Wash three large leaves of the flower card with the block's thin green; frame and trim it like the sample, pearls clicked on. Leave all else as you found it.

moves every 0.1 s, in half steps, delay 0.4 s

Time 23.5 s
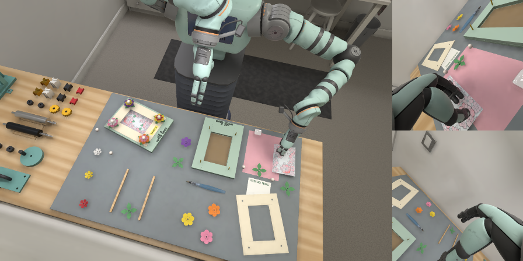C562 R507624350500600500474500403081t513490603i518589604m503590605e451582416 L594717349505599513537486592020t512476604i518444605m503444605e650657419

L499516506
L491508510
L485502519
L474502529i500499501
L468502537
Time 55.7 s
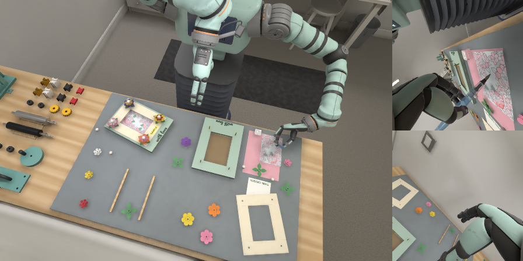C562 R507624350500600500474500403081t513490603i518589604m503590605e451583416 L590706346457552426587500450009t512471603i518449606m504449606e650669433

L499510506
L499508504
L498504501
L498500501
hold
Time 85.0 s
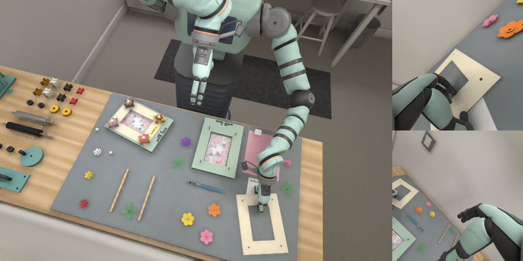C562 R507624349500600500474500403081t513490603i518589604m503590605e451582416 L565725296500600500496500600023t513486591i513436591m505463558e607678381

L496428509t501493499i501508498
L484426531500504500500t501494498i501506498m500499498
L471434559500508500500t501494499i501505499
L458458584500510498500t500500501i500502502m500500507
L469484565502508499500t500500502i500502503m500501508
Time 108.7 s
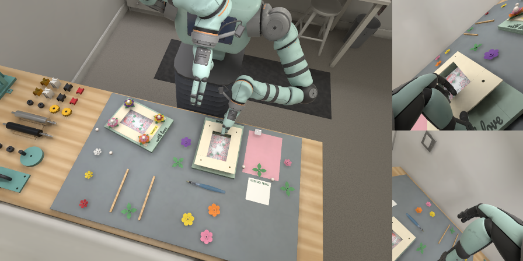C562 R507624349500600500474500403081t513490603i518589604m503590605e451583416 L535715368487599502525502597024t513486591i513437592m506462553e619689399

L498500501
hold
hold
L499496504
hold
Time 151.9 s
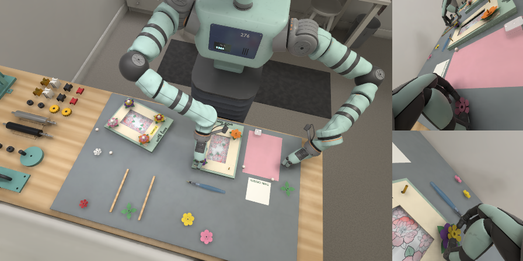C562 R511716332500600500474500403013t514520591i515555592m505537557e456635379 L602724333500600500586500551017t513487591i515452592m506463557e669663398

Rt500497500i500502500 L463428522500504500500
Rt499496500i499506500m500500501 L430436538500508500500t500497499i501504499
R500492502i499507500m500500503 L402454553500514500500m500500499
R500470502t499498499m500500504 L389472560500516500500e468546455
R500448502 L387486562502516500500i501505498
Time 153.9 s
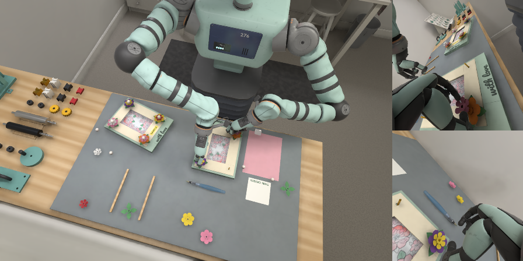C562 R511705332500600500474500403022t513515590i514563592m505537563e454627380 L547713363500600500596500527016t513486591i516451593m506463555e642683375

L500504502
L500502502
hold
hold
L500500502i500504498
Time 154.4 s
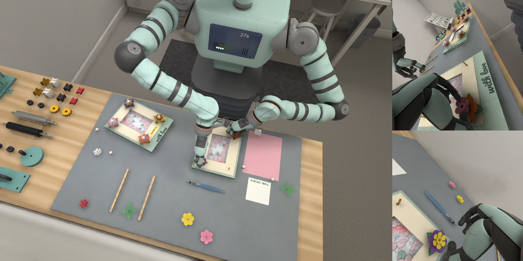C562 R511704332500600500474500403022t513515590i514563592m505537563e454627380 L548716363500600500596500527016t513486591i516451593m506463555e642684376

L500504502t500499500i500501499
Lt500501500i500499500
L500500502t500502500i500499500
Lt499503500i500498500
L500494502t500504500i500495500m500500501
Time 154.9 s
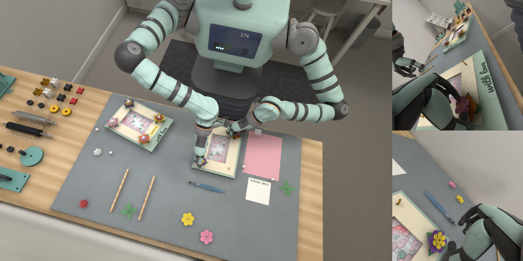C562 R511704332500600500474500403022t513515590i514563592m505537563e454627380 L548716363500600500596500527016t513486591i515451593m506463555e642684376

L500474500t500505501i499488499m500501504
L501456494500494500500t499502500i498488499m500500505
L506454469500476500500t500499499i498492499m500500505
L511462441502460500500t500496499
L515478425500452500500t501496499m500500502
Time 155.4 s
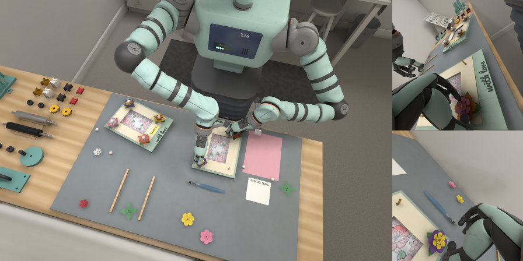C562 R511704332500600500474500403022t513515590i514563592m505537563e454627380 L548715362500600500596500527023t513490591i515445593m506463556e642683375

L519492420500446498500t501496500
L519502418500446500500t501496500e485508494
L519512420498446500500e482518497
L516530430498452500500
L512546445498462500500m500500501
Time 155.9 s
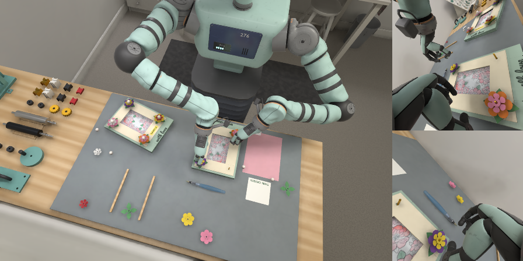C562 R511705332500600500474500403022t513515590i514563592m505537563e454627380 L551707346500600501580499561024t513487590i513437592m506463562e642678371

L506548469498476500500
L502538490
L500522502
hold
hold
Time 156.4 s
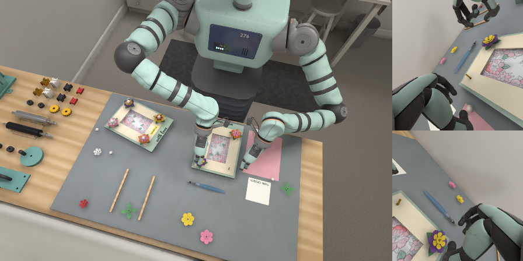C562 R511705332500600500474500403022t513515590i514563592m505537563e454627380 L555716329499600501550499586021t514484591i513437592m506463562e637684372

hold
L500510502t501495500i501505500
L498522501499500498500
L497520503t500496500i500505500
L499514504t500498500i501505500
Li501505500
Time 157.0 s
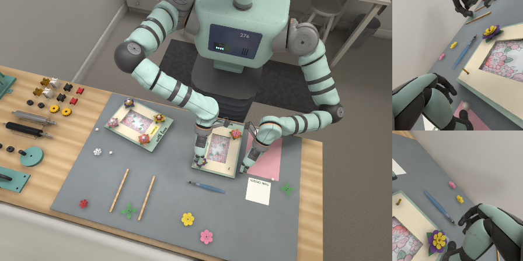C562 R511704332500600500474500403022t513515590i514563592m505537563e454627380 L555720329500600500550500587021t514484591i513437592m506463563e637686373

L500500502t500498500i501505500
Lt500497500i500505500
Lt500496500i500505500
Li500505500
Lt500497500i500505500
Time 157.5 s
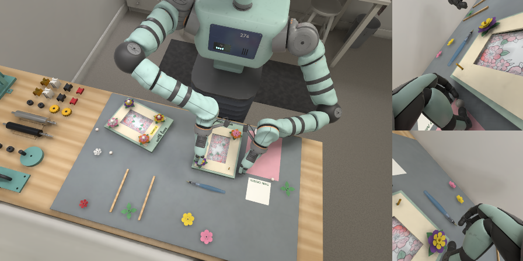C562 R511704332500600500474500403022t513515590i514563592m505537563e454627380 L555725329501600500550500587011t514479591i515446592m506463563e637687375

Lt500497500i500505500
L500496502t500501499i500501499
Lt501497498i501504497m500500499
Lt501492496i502507495m500500497
Lt501489495i502509494
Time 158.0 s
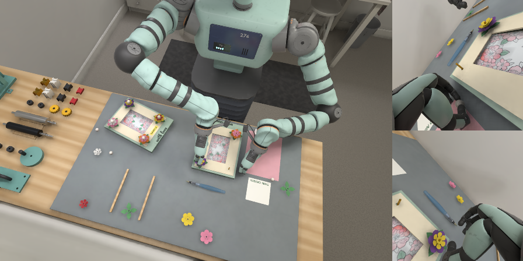C562 R511704332500600500474500403022t513515590i514563592m505537563e454627380 L555725329501600500550500587004t514474591i515452592m506463563e637687375

Lm500500497
Lt501489495i501511494m500500497
Lt501492496i501508496
R495496503t501502500i500498499 L500494502t500493497i500507497m500500497
R473498510t500503500i500497499m500500499 L500484502t501492496i500508496
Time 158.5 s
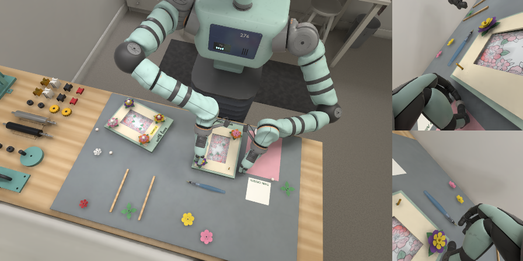C562 R511705332500600500474500403022t513515590i514563592m505537563e454627380 L555725329501600500550500587003t515474590i516453592m506463560e637687375

R446498519t501502500i500499500m500499500 L499468504m500500497
R416498530t500502500i500498500m500500499 L495444513500508500500i501509495
R393500539t501500500i500501500m499500500 L491426527500520500500m500500498
R381502544t500499500 L490432547500538500500t501490495i501509494m500499498
R379500543t500499500i500501500m500500501 L487452565502554500500t501488494i502511493
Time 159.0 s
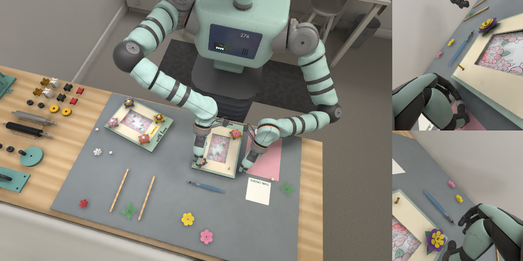C562 R507705333500600500474500403019t513517590i514561591m505537562e449626383 L555722328500600500550500587003t515474591i516453592m506463556e637686374

R379500543 L486474571502560500500t501487493i503512492
R379500543 L487488573502562500500t501485492i503514490
R380502541 L487496573502562500500t502483491i504515489
R378502541 L486498571502562500500t502482490i504517488
R378500541 L486504569502560500500e498502501
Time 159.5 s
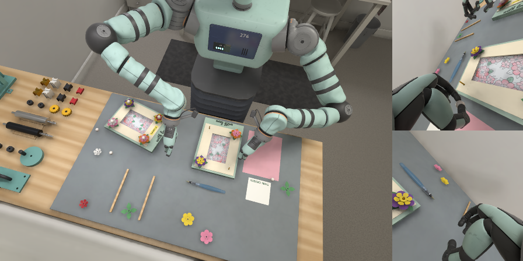C562 R476705343500600499474499403019t514517590i514561591m505537562e425624404 L553708340500600500575500566004t515474591i516453592m506462553e642677371

R380500541 L488512563502554500500e493510502
R381500544 L493524544502536500500e492516506
R380500541 L498532522500518500500
R380504539 L499520510500508500500t501485492i503513491
R384510540 Lt501490494i502509494m500500499
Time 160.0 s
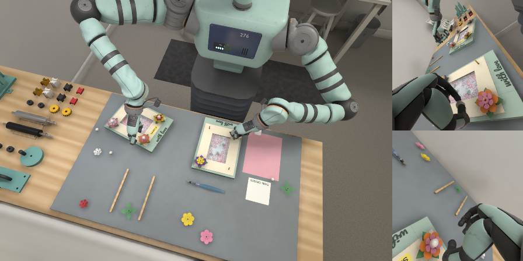C562 R442706355500600500474500403019t514517590i514561591m505537563e412621432 L549708359500600500599500514004t515474591i515454592m506462553e643677371

R395528537500498500500 Lt501491495i502508495
R411544531 L502498500
R446548517
R482542508
R497522503
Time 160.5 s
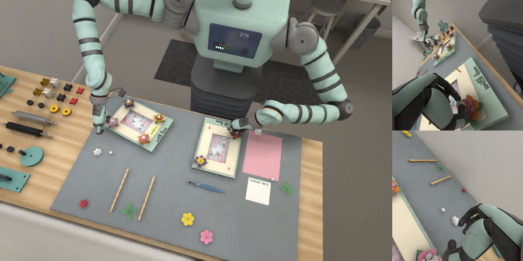C562 R409709366500600500475500403019t514517590i514561591m505537563e411621447 L548713363500600500600500501004t515474591i516454592m506462552e643679373

hold
R504496501
hold
hold
hold
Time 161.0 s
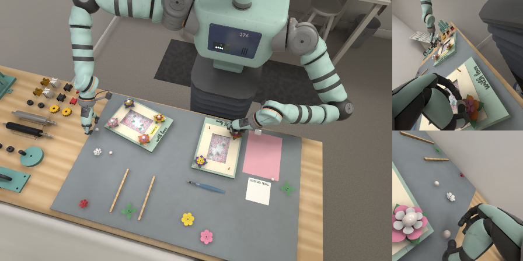C562 R398720369501600500475500403019t514517590i514561591m505537563e410625445 L548713363500600500600500501003t515474591i518454592m506462552e643679373

R504496501 L502498500
R506496500 L504498499
hold
hold
L501498502
hold
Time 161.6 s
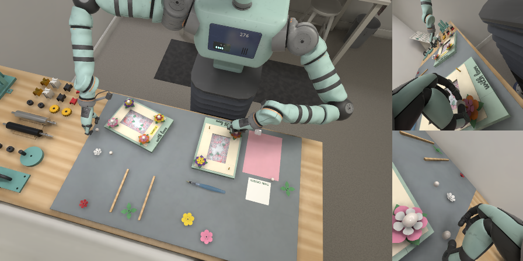C562 R399720369500600500475500403019t514517590i514561591m505537563e410625445 L548713363500600500600500501003t515474591i518454592m506462552e643679373

L501498502
L503502505
hold
L501502504
L501502502
L502502500
L502504500
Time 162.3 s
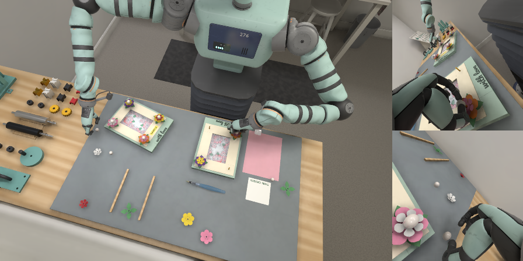C562 R399720369500600500475500403019t514517590i514561591m505537563e410625445 L549714363500600500600500501003t515474591i518454592m506462552e643680373

L501504502
L501502502
Lt502491496i500509494m500500501
hold
hold
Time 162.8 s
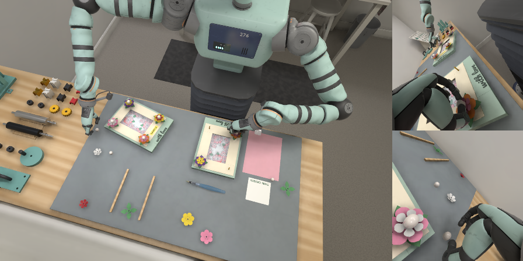C562 R399720369500600500475500403019t514517590i514561591m505537563e410625445 L548715363500600500600500501003t515474591i518454592m506462552e643680374

L501500502t501495498i498505497
Lt500499500i498501500m500500499
Lt500501500i499499501
Lt500502499i500498500
L502494500t500503500i501497500
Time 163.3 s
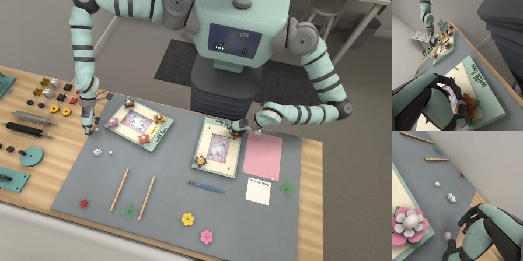C562 R399720369500600500475500403019t514517590i514561591m505537563e410625445 L548716363500600500600500501003t515474591i520455592m506462553e643681374

L502488500t500503500i501496500
L502486500t499502500i499493500m500501505
L501486502t499500500i497494500m500500506
L501490502t499498500m500499506
Lt500498500i497498500m500500505
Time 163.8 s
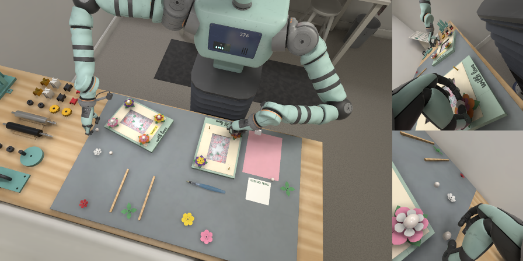C562 R399720369500600500475500403019t514517590i514561591m505537563e410625445 L548715363500600500600500501007t515477591i519452592m506462552e643680374

Lm500501504
Lm500501504
L504496501t500497500i500503500
L504496499t500495500i500505500
L505498497i500505500
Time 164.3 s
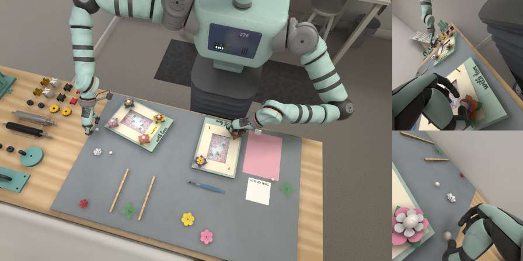C562 R399720369500600500475500403019t514517590i514561591m505537563e410625445 L548713364500600500600500501010t514477591i516445592m506463559e643679373

Li500506500
Li501506500
L502498500t500499500i501506500
L502500500t500497500i501505499
Lt500496500
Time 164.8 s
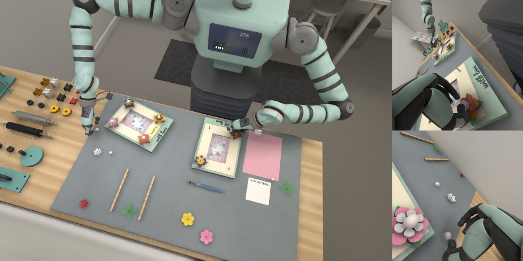C562 R399720369500600500475500403019t514517590i514561591m505537563e410625445 L549713363500600500600500501003t515472591i515450592m506463562e644679373

L501502502t500496500
L503506503t500496500
L503510503t500496500
L502514500t500496500
L502516500t500496500
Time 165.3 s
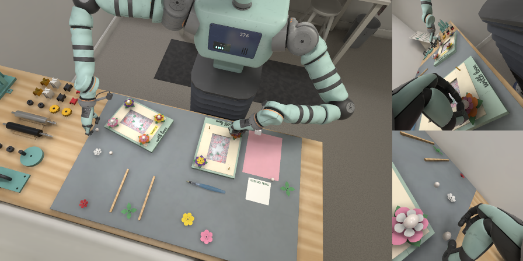C562 R399720369500600500475500403019t514517590i514561591m505537563e410625445 L549714363500600500600500501000t515469591i516457591m506463562e644679373

hold
hold
L500522500t501497501
L502528500
L502530500t500498501i499498502
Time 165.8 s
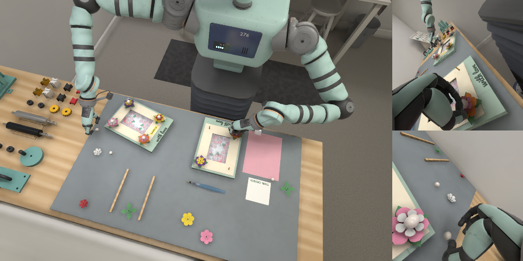C562 R399719369500600500475500403019t514517590i514561591m505537563e410625444 L549714363500600500600500501000t514467590i516457590m506463563e644679374

Lt501501501i500500502
Lt502494498i501506499m500500498
Lt503488495i502510496m500500497
Lt503485494i502512495
R506498500 Lt502486496i501510496m500500497
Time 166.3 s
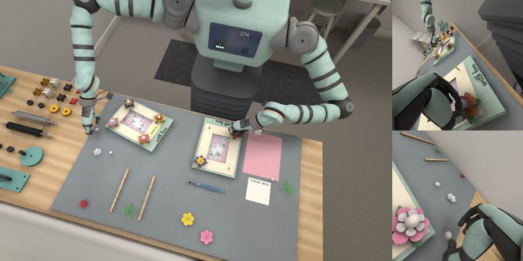C562 R399720369500600500475500403019t514517590i514561591m505537563e410625444 L549715363499600500600501501000t514468588i516457588m506463563e644680374

R510498501500500502500 L504522501m500500497
hold
R502498499 Lm500500497
hold
hold
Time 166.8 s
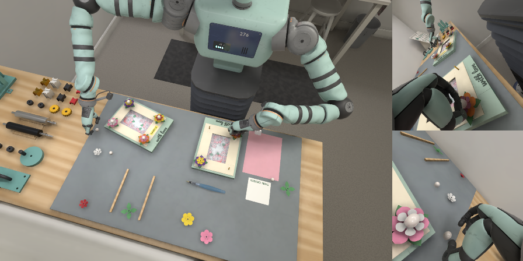C562 R400720369500600499475500403019t514517590i514561591m505537563e410626445 L549715363499600500600501501000t514468586i517458586m506463559e643680374

R502510499502500500500t500503500i500497500 Lm500500498
R502522499502500499500t500505500i500495500
R500518498
R502510499i500495500 Lm500499498
R502502499t500502500i500495500
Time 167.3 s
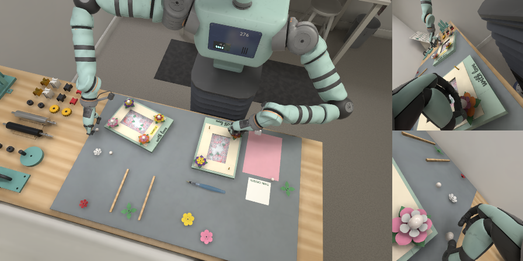C562 R400720369500600500475499403019t514517590i514561591m505537563e410627444 L549715363499600500600501501000t514467586i517458587m506463555e643680374

Ri501495500
Rt501502500i501495500
Rt501503500i501495500
Rt500504500i500495500
Ri500495500
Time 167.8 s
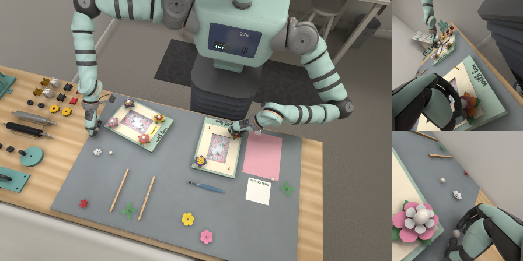C562 R400725369500600500475501403010t514523591i515554592m505537563e410629443 L549715363499600500600501501000t514467586i517458587m506462553e643680374

Rt500503500i500495500
Rt500500499i500498499m500500499
Rt501505497i501495496m500500498
Rt501509495i502491494m500500497
Rt501511495i502491494m500500497
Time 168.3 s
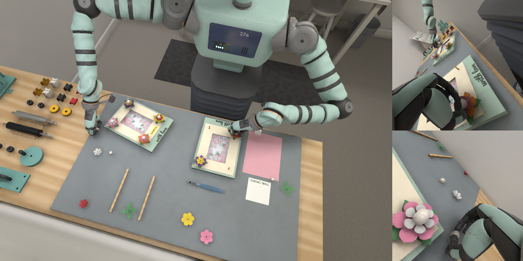C562 R400725369500600500475500403004t514526591i515548592m505537563e410629443 L549715363499600500600501501000t514467586i517458587m506462552e643680374

Rt501512495i502489494m500500497
Rt501514493i503487492m500500497 L504520501t503487495
R502484499t502518490i503484489 L504502501t501494500i500503500m500501502
R504466499i503483488m500500497 L506482500t500505504i498490504m500502506
R517444496500498500500t502519489e506460508 L513466489500496500500t499515504i497484504m499500507e510482494
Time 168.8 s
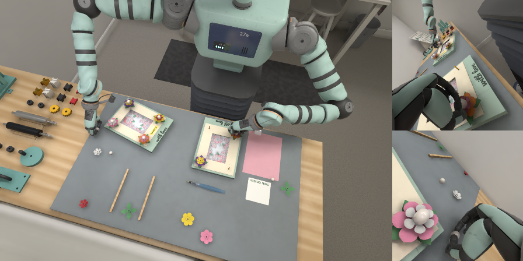C562 R400725369500600500475500403004t515526591i516547592m505537559e410629443 L549715363499600500600501501000t514467586i517458587m506462552e643680374

R537428491500494500500t501517490i504484489m500500498 L525456475500490500500t499516503i497481503m499500507
R571434481500486500500t500515492i503486492m500500498 L551466447500480500500
R603452471500480500500t500517491i503485490m500500498 L574482420498472501500t500506500m500500503
R617472462500476500500t500518489i504484488m500501498 L584492406498466501500
R620488459500476500500t500519488i504483487 L586498400500464500500
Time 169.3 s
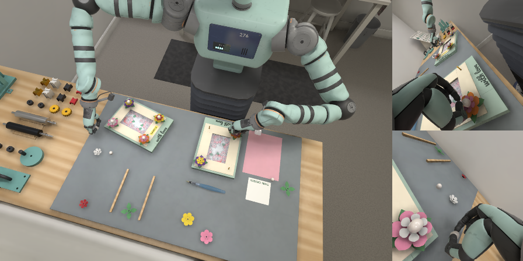C562 R403716368500600500476500403003t516526591i515547592m505537555e411621446 L550710361500600501600500503007t514475590i515447591m505463558e646675373

R623496457500476500500 L586500398500464500500e527478522
R622498459500476500500e513504425 L586500400498464500500e517484515
R621498463500476500500 L585502402499466498500e512488509
R621498463500476498500 L585506404499466498500e502496500
R619498463500474498500 L578526413498468500500
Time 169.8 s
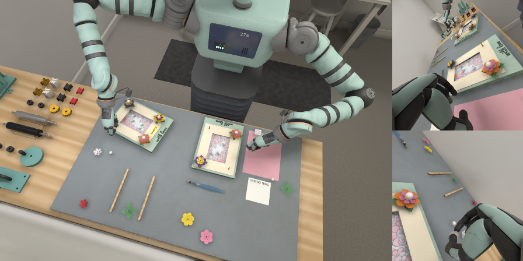C562 R431707358499600500496500400004t516526591i515547593m505538553e412621436 L571707337499600500595501532021t514484591i513437592m505463562e658665379

R620498461498474500500 L567544424498472500500
R620498461498476500500t500517490i504484489 L541552455498482500500
R620498461499476498500t499515491i503486490 L515548483499492498500
R619498463499476498500t499517490i503485489 L502528499
R617498462498476500500t500518489i504483487e574502420
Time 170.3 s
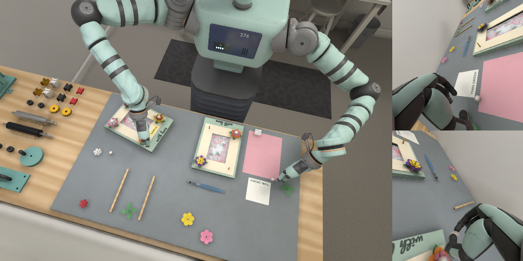C562 R465707347499600501520501402003t516526591i515547593m505538553e420623413 L594711310499600500580500560021t514484591i513437592m505463562e658665380

R610502464500478500500t500519488e579504427
R601510470500480500500e574518438
R565524480499486498500e549526461
R530530489499492498500e526530480 L498496501
R509518498
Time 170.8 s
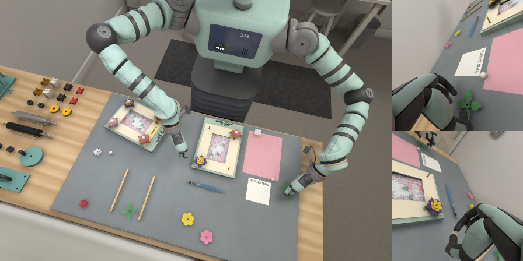C562 R499707335499600500542501409003t516526591i516547593m505538553e439624390 L598719306500600500577500564021t514484591i513437592m505463562e657669380

R499506504t500515492i503486490
Rt499510494i502490493m500500499
Rt499509495i502490494
hold
Ri501491494
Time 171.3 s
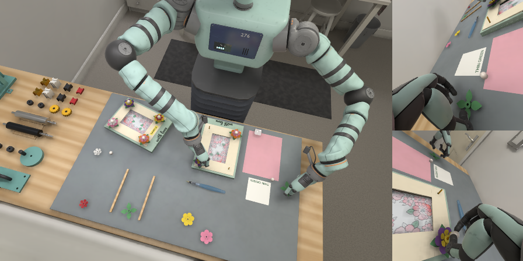C562 R512713331500600500550501414003t516526591i515547593m505538553e446630384 L597720306500600500577500564021t514484591i513437592m505463562e656669380

R495498503 L498496501
L495496503
R495498503t501511495i500490493m500500501
R497498503
Rt502511495i499490493 L500496502
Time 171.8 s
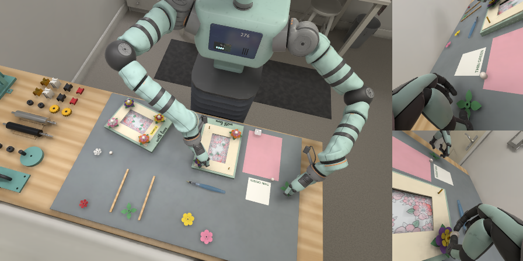C562 R511713331500600500550500413004t514526591i517547593m505538552e446630384 L598720306500600500577500564021t514484591i513437592m505463562e656669380

Rt502508496i499494497
Rt503508496i500493497
Rt501501502i498501502m500499510
Rt501503502
Ri500501501
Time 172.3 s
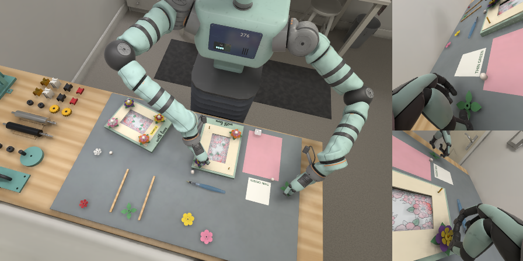C562 R511713331500600500550500413000t513533588i518540589m505538553e446630384 L597720306500600500577500564021t514484591i513437592m505463562e656669380

Rt501501500i500499500
Rt501502499i500497499m500500498
Rt501502498
Rm500500497
Rm500500497
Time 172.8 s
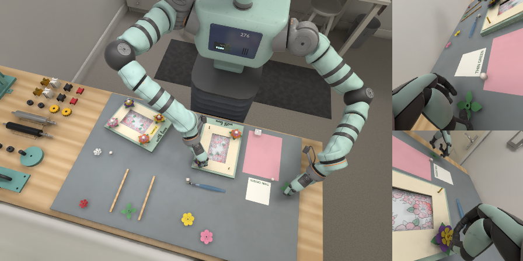C562 R511713331500600500550500413000t514534591i516543592m505537562e446630384 L597719306500600500577500564021t514484591i513437592m505463562e656669380

hold
R500492502
R499482504
R499484504t501502499
R499492504i500499499
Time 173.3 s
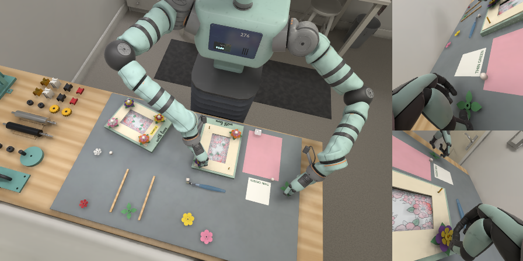C562 R511713331500600500550500413000t514533590i516542591m506537558e446630384 L597720306500600500577500564021t514484591i513437592m505463562e656669380

hold
L500498502t500497500i500503500
L499510504500498500500t501495500i501505500
L497522505i501505500
L497520503500498500500i501505500
Rt501501499 L500514502t500498500i500505500
